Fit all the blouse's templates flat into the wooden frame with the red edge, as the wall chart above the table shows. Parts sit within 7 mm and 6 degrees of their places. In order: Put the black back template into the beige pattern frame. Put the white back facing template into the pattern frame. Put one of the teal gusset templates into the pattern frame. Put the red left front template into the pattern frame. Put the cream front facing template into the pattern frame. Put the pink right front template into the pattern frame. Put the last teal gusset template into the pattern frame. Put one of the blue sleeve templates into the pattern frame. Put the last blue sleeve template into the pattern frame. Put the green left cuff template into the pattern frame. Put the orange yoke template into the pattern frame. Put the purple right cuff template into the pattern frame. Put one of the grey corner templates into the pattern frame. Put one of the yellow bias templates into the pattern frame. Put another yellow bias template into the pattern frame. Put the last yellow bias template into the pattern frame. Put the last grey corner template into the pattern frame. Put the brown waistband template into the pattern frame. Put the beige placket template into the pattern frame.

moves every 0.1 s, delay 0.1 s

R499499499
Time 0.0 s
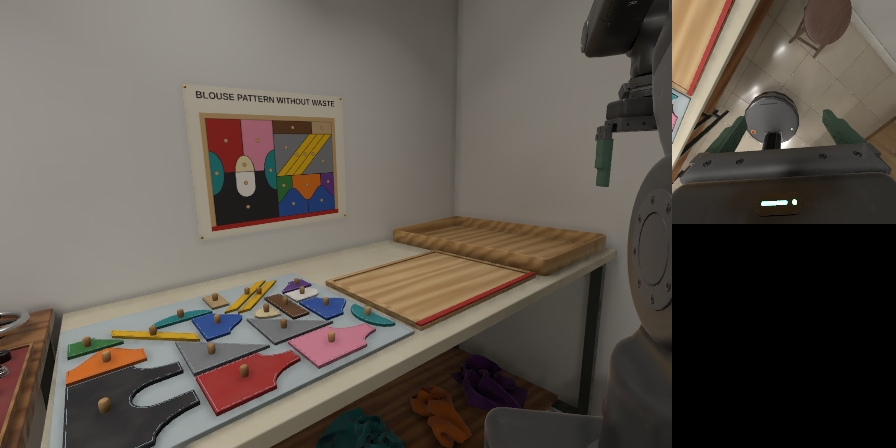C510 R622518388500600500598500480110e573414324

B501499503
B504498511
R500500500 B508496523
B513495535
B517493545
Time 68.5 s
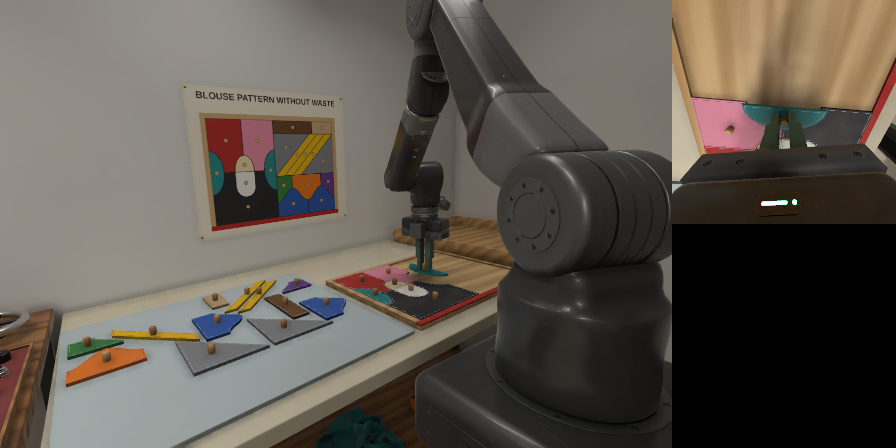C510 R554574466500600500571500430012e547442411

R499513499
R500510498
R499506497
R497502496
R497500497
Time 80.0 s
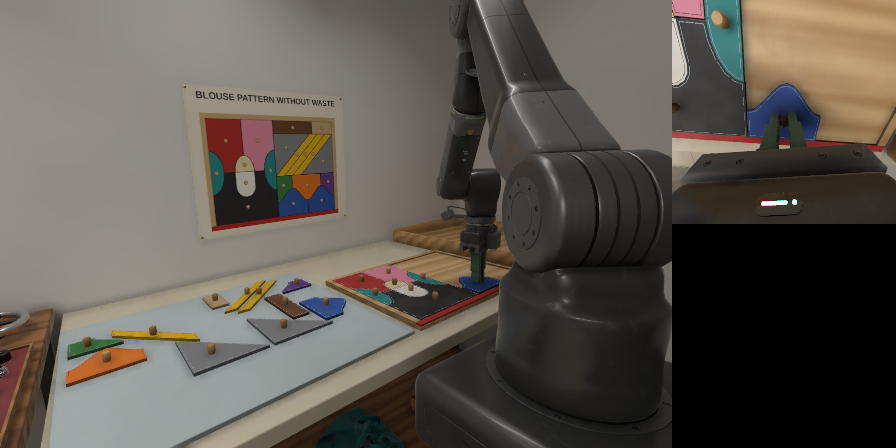C510 R583580453500600500570500571012e564440411

hold
hold
R500499499500500500516
hold
hold
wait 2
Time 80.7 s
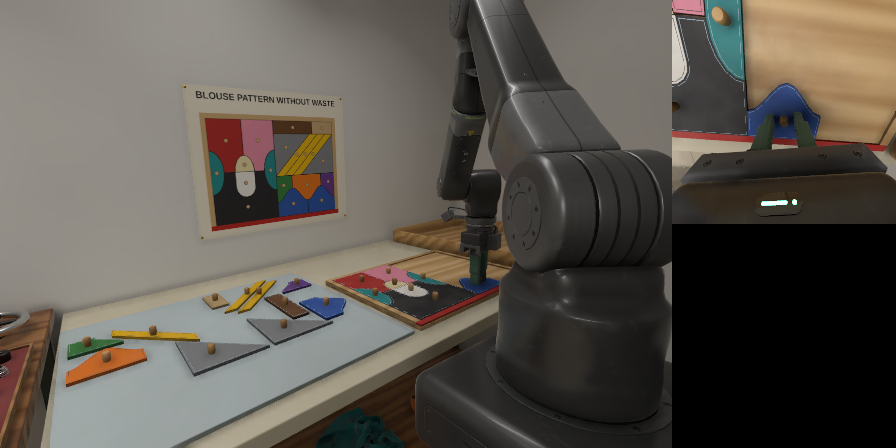C510 R583580453500600500570500571028e564441411

hold
R500493499
R500483499
R494479497500502500500
R485482495500503500500
R473488492500505500500
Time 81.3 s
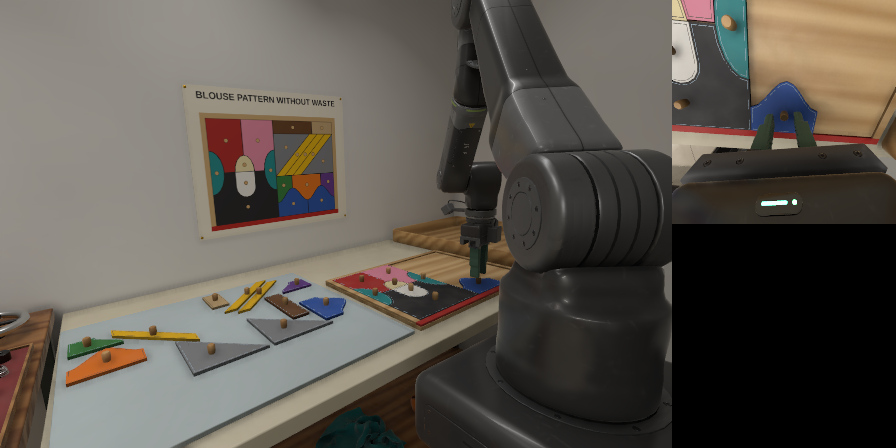C510 R582574452500600500571500570028e562436406

R463492489500508500500
R452494486500510500500
R442497483500512500500
R437499482500513500500
R436500482500514501500
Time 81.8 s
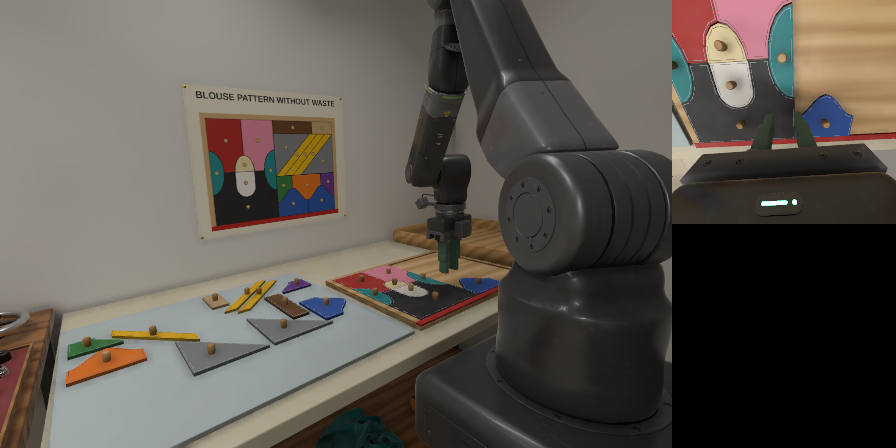C510 R557570446501600500583499556028e546432399

R436500482500514501500
R436499482500513501500
R436499482500513501500
R437499482500514501500
R438499482499513501500
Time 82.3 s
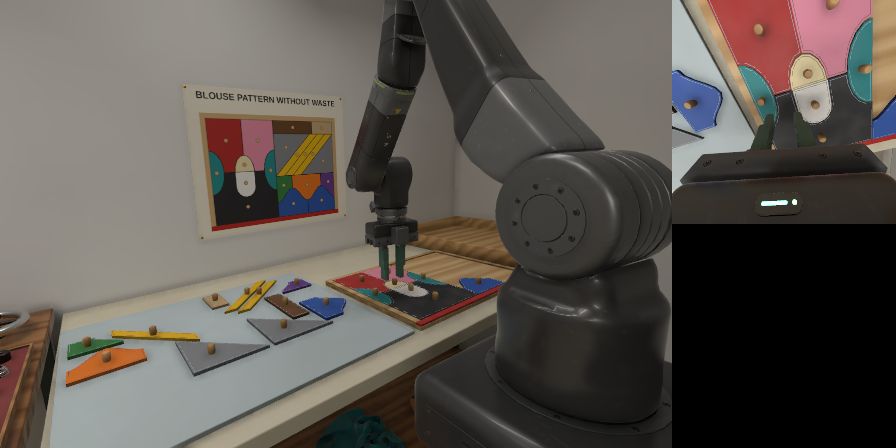C510 R522570438501600501594499534028e526432391

R441500483499512501500
R448502486500511501500
R458505488500509501500
R470507491500507501500
R481508495500504500500
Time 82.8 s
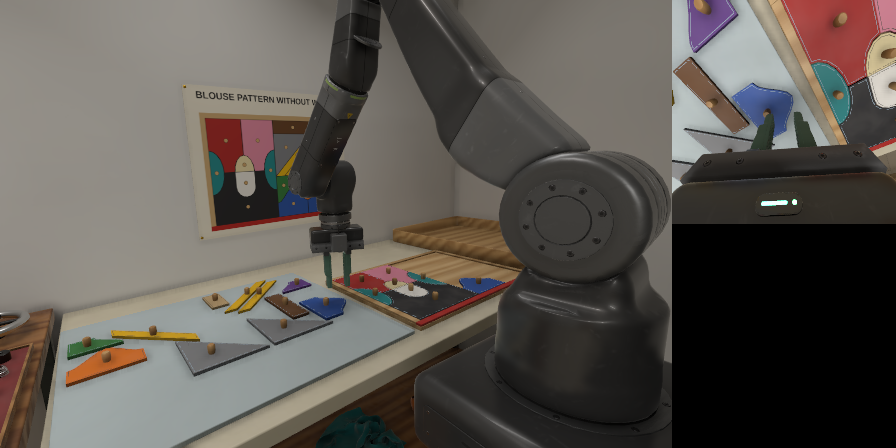C510 R494572431500600500599500514028e512435386

R490506498500502500500
hold
R500500499
hold
hold
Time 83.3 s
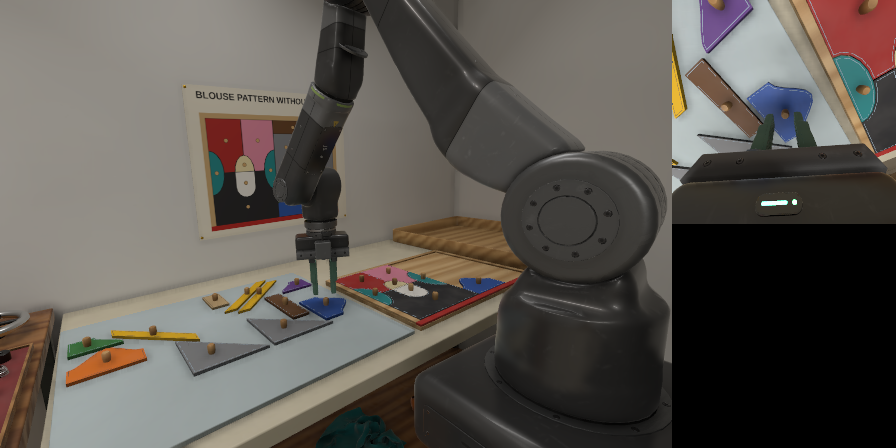C510 R490574431500600500599500511028e510437386

hold
hold
R502500500
hold
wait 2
R502507499
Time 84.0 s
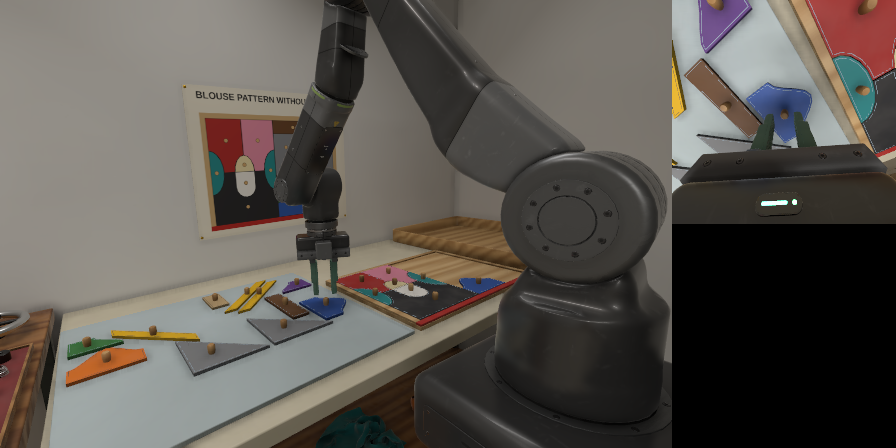C510 R490575431500600500599500511028e510437387

R503514499
R503514500
R501510500
R501505499
hold
